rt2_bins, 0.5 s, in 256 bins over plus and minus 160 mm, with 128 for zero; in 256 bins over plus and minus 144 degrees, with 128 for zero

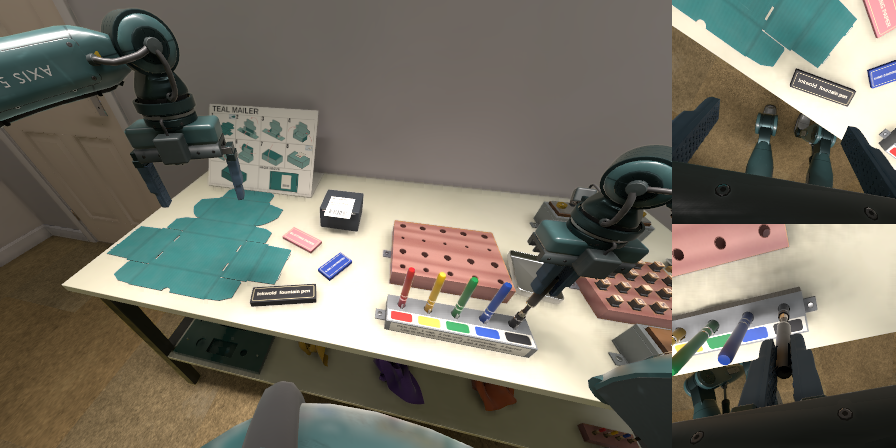R 299 -415 162, 0 0 -100, -39 -92 0, 13. L 506 139 281, 0 0 -100, 0 -100 0, 110. Base. Camera 113 -16 512, 76 -14 -64, -19 -98 0

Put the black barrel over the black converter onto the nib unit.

0 128 128 115 128 128 128 255 128 128 128 128 128 128 0 128 128 128
